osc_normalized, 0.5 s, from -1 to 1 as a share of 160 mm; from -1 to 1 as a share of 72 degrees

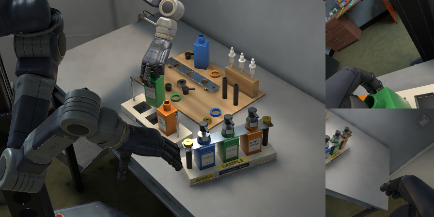R 271 -521 384, 0 0 -100, 98 20 0, 96, tips 15 -12 123, 21 106 124, 4 106 125, -13 107 122, -28 104 102. L 378 88 174, -1 0 -100, 68 73 -1, 44, tips 15 -16 125, 24 -75 125, 7 -75 125, -10 -43 56, -22 -42 51. Base. Camera 212 -1287 1160, 10 77 -63, 98 -19 -7

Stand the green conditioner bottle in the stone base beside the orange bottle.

[0.000, -0.004, -0.002, 0.000, 0.000, 0.000, -1.00, 0.000, 0.000, 0.000, 0.000, 0.000, 0.000, 0.000, 0.000, 0.000, 0.000, 0.000, 0.000, 0.000, 0.000, 0.000, -0.083, -0.228, -0.104, -0.004, -0.001, -0.275, 0.38, 0.000, 0.000, 0.000, 0.000, 0.000, 0.000, 0.000, 0.000, 0.000, 0.000, 0.000, 0.000, 0.000, 0.000, 0.000, 0.000, 0.000, 0.000]
